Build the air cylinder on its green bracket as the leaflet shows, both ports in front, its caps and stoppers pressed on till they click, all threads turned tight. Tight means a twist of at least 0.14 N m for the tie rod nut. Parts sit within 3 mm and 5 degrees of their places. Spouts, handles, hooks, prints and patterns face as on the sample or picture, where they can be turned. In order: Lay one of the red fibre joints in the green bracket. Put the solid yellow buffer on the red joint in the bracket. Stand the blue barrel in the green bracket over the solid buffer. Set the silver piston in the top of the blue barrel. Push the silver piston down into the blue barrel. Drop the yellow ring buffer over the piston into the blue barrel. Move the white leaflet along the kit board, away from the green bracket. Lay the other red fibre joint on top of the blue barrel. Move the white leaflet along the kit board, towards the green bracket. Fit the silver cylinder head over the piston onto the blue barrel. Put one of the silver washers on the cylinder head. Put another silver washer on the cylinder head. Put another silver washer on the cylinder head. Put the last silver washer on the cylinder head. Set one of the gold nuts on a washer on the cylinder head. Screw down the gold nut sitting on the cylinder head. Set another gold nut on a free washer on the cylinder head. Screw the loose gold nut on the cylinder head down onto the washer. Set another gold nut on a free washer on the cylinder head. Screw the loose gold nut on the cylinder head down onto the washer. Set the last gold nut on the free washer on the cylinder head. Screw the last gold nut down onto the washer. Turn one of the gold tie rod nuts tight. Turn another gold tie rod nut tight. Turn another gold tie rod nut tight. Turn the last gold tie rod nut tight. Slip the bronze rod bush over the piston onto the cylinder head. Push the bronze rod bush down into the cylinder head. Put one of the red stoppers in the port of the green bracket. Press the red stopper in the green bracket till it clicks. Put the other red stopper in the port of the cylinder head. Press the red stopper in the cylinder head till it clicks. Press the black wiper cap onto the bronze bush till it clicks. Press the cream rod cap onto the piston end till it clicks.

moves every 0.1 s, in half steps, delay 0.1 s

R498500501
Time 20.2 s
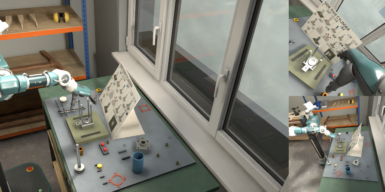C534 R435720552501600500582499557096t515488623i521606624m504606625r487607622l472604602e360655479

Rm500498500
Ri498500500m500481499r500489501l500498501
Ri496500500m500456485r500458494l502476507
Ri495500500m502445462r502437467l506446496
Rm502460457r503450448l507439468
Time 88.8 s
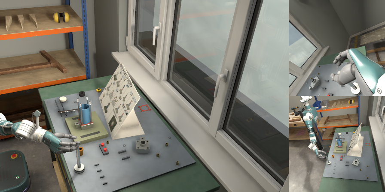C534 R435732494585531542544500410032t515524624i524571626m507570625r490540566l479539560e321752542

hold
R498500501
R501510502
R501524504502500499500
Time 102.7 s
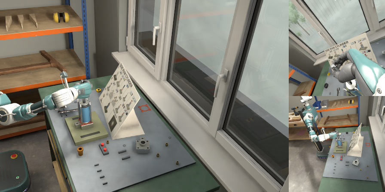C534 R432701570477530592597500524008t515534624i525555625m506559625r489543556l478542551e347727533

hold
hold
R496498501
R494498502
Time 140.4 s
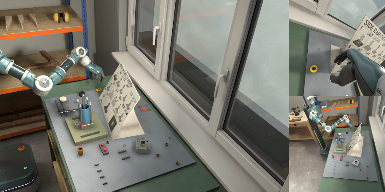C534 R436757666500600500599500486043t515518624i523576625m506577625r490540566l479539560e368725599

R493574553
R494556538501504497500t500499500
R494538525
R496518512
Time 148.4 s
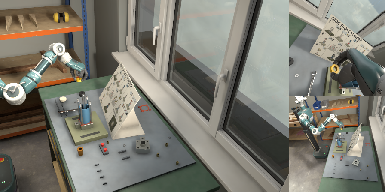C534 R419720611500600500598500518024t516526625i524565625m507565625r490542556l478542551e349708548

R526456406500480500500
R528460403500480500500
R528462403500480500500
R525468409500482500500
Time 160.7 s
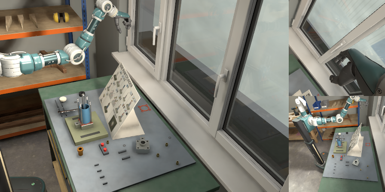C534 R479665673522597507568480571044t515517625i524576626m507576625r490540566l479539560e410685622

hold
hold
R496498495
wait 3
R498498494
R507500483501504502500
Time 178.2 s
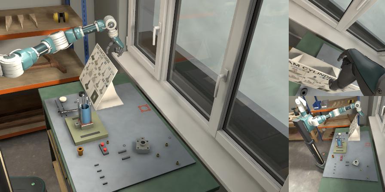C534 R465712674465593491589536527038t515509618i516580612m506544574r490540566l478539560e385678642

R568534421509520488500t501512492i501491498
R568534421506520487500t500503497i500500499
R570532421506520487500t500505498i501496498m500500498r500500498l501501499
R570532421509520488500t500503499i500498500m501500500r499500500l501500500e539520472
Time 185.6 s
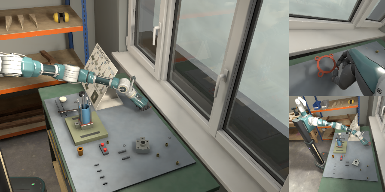C534 R514775623510596527593501464005t518532607i518558609m506545563r490542557l478542551e403714619

R476448487500508500500
R453444476500518500500
R434440464499528498500e444482558
R422438459499532498500i501493496r500501500
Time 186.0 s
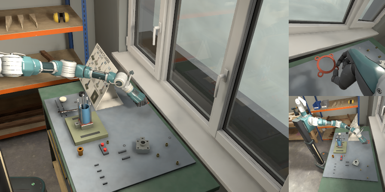C534 R506764619514596526588500453005t518532607i518558609m506545563r490542556l478542551e394710629

R417440457500534500500t499504497i501492496
R418440454500536500500t499506496i502491495
R418440454500536500500i502490495
R418440454500536500500t500508495i503489494
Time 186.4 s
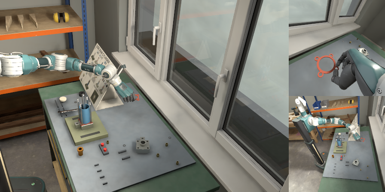C534 R489751610520595522574500433005t518532607i518558609m506545563r490543556l478542551e380706640

R419440456500536500500t500509495i502488493
R419440456500536500500
R419440456500534500500m500500499
R420440454498534501500
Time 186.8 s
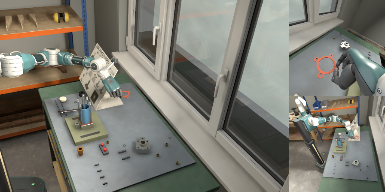C534 R473739602526595516555500416004t517532607i518558609m506545563r490543556l478542551e369702646

R420440454498536501500
R419442456500536500500
R419442456500536500500e466476512
R421440456500536500500
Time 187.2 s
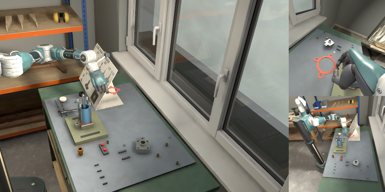C534 R456727593529595509532499405004t517532607i518558609m507545562r490543556l478542551e360698649

R421440456500536500500
R421442456500536500500
R421442456498536501500
R422452457499536503500
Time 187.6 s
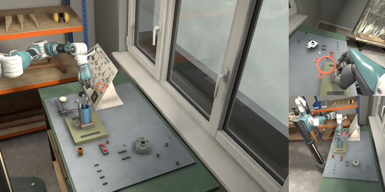C534 R440714584531595502507499400004t517532607i518558609m507545562r490543556l478542551e354694650

R424468459500536500500
R436498463500534500500
R449524469498530501500
R465536478498522501500t500507495i502489494
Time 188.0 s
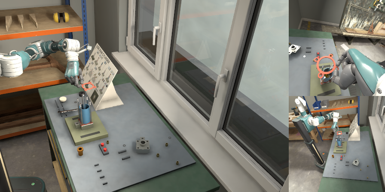C534 R427713577531595494483499401004t517532607i518558609m507545562r490543556l478542551e351697650

R476532487500516500500t500504497i502492496r500501499
R487520492t500503497i502493496
hold
Ri501493496
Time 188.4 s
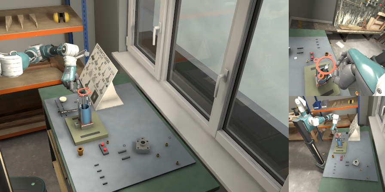C534 R424718575530595492476499403004t518532607i519558609m507545562r490544556l478542551e350700649

hold
hold
hold
R497498499
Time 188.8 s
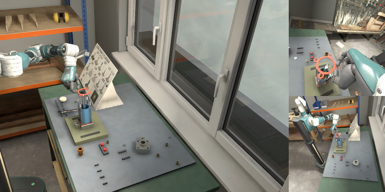C534 R424718575530595492477499403004t518532607i519558609m507545562r490544556l478542551e350700649

R498498501
hold
R499500498
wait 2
R496504501499506498500
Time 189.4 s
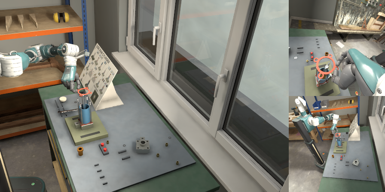C534 R424718575530595492477499403004t518532607i519558609m507545562r490544556l478542551e350700649

R496510501497512499500
R497520503497514499500e497514497
R497530503499512498500
R496536501
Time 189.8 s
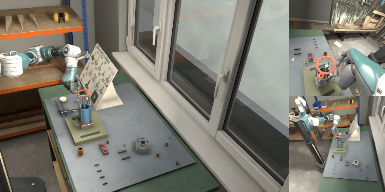C534 R423722576530595488468498405004t518532607i519558609m507545562r490544556l478542551e349703648

R497538499500502500500
R499538496
R497532499
R497518499
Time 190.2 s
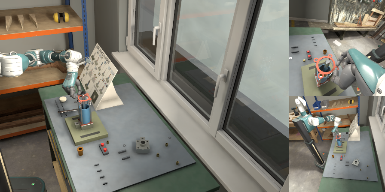C534 R423730576530595488467498405004t518532607i519558609m507545562r490544556l478542551e347708647

R497506497
hold
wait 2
R499502498
R499506498
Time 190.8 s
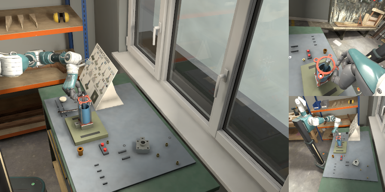C534 R423731576530595488467498405004t518532607i519558609m507545562r490544556l478542551e346708647

R497510499
R497510499
R497510497
R499508496
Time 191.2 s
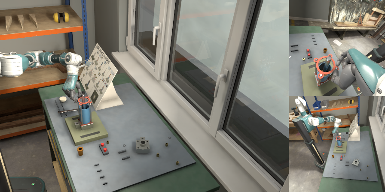C534 R423733576530595488467498405004t518532607i519558609m507545562r490544556l478542551e346709646

hold
R499502498
R497500499
hold
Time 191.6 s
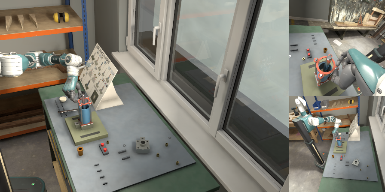C534 R423734576530595488467498405004t518532607i519558609m507545562r490544556l478542551e346710646

R497500499
R499512498
R499526498
R497532497
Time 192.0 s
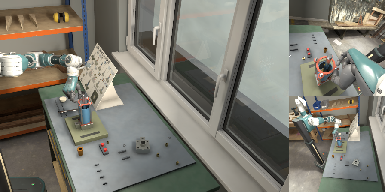C534 R423737576530595488467498406004t518532607i519558609m507545562r490544556l478542551e345711646

R497530499
R497524499
R499516498
R497508497
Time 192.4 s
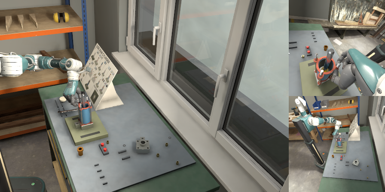C534 R423742576530595488467498405004t518532607i519558609m507545562r490544556l478542551e343714644

R497502497
hold
hold
Rt500501499i500497498
R497498499t501500500i500499500
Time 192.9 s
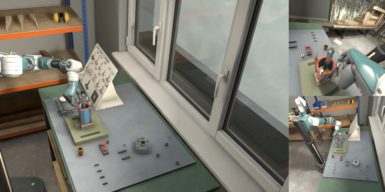C534 R423742576530595488467498406005t518532607i519558609m507545562r490544556l478542551e343714644

R496498499t500499500i500501500
R494496500t500498500i500502500
R487492500t500497500i500503500
R480484503t499495500i499507499m500499505r500498503l501498502
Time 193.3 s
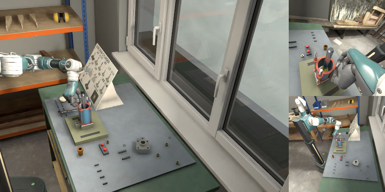C534 R422742577530595488467498406007t518530607i519560609m507545562r490544556l478542551e342714645

R480464503t499498499m500499506r500499503l500499503
R484442502m500501507r500499505l500498506e505484507
R490422501m500500506r500499503e519488506
R492412501m500500505r500497504l500500503e524480509
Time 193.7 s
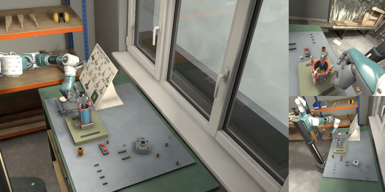C534 R419730578530595488467498405012t517528606i518566608m507544570r490542561l478539557e342711646

R493416498m500499504r500498504l501500502e525464512
R493428498r500500504e520458514
R493444498r500500502
R496462499r500500502l500500501
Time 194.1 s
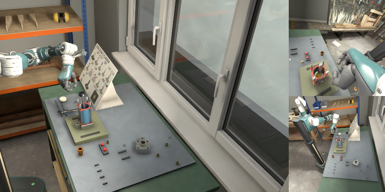C534 R418715578530595488467498405012t517528606i518566608m507543574r490540565l479539559e346703649

R497480499r500500501
hold
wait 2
Rt500500502i500501502m500500501
Rt501494509i499509511m499501512
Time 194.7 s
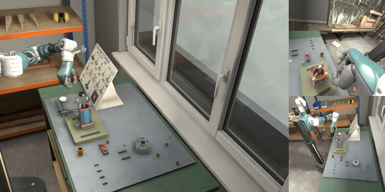C534 R418713578530595488467498405012t517528606i518566608m507543574r490540566l478539559e346702649

Rt501479517i501524517m498512533
Rt501467515i502530513m499542546
Rt499468507i506528504m501555536
Rt497481500i506515499m502549516
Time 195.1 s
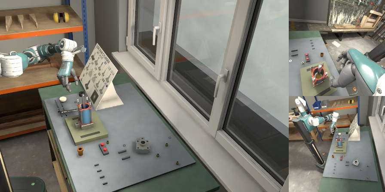C534 R418713578530595488467498405065t518501625i519595626m504568618r490540566l478539559e346702649

Rt497492498m501527502
Rt498497499
Ri500501500
hold
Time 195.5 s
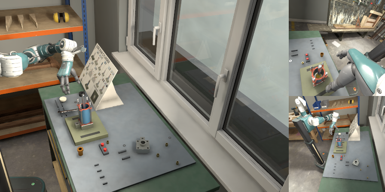C534 R418713578530595488467498405096t515488623i524606624m506606625r490540566l478539559e346702649

R500498500t500509501i500492501m500496500
R503496509501494502500t500515501i500488501m500490500
R506496523501486504500t500515501i500488500m500488500
R511494537503476508500t500512500i500489500m500488500
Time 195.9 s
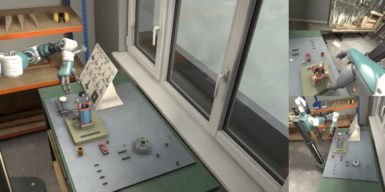C534 R419712581529595489472498404079t515501624i523594625m506597625r490540566l478539559e345701649

R514492546503470508500t500513500i500488500m500488500
R518490553501466510500t500514500i500487500m500488500e491506499
R520488557501464510500t500511500i500488500m500488500e501516496
R520490559502462512500t500503500i500495500m500488500e506524494
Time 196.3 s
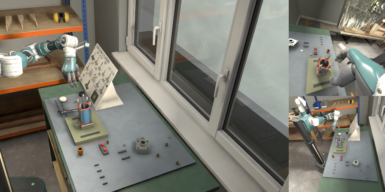C534 R423711592524597497495498400049t515517624i523578625m506582625r490540566l478539559e343701649

R520490559502462512500t500502500i500496500m500495500e503510497
R520490557501464510500t500498500i500499500
R520488557501464510500t500504500i500496500m500499500r500500499
R519488559501462510500t500502500i500499500m500498500r500501500
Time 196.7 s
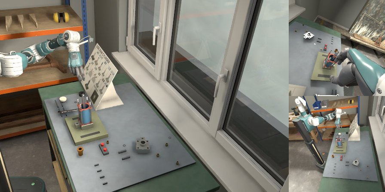C534 R427709605515599502522499402043t515517624i523575625m506577625r490540566l478539559e342700649

R520488559503462509500t500506499i500497499m500497499
R520490559503464509500t500500499i500501500m500499500r500500501
R520490559502464512500t500499500
R520490559502464512500
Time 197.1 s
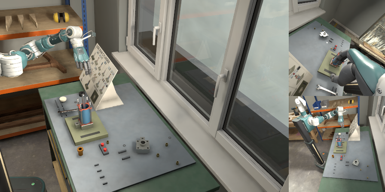C534 R431707618506600507547503412039t515520624i523574625m506575625r490540566l478539559e342694651

R520490559501464510500
R520490559503464509500
R520488559501464510500
R520488559501462510500
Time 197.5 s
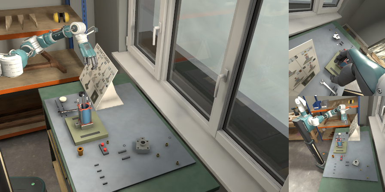C534 R436705631496600508568509427041t515519624i523574625m506575625r490540567l478539559e344688652

R521490560501462510500e514460504
R519490561504464511500e518464502
R519488559504464511500e524466502
R520490559501464510500e525468500
